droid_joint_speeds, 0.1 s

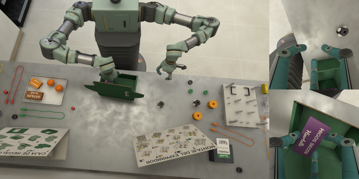R joints 111 19 -105 106 135 -93 40, 440 -40 126, 0 0 -100, 33 95 -1, 61, tips 0 -46 147, 29 19 146, -29 19 145. L joints 115 64 -101 123 134 -108 -72, 416 311 160, 14 -1 -99, 96 26 13, 44, tips 0 30 147, 26 -15 147, -26 -15 147. Torso joints 331. Base. Camera 830 87 1149, -30 2 -95, 1 100 2

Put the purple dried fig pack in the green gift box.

[-0.16, -0.56, 0.17, -0.68, 0.08, -0.11, -0.42, 0.68, 0.000, 0.000, 0.000, 0.000, 0.000, 0.000, 0.000, 0.000, 0.000, 0.00, -0.01, 0.00, 0.00, 0.00, 0.00, 0.01, 0.69, 0.000, 0.000, 0.000, 0.000, 0.000, 0.000, 0.000, 0.000, 0.000, 0.000, 0.000, 0.000, 0.00]
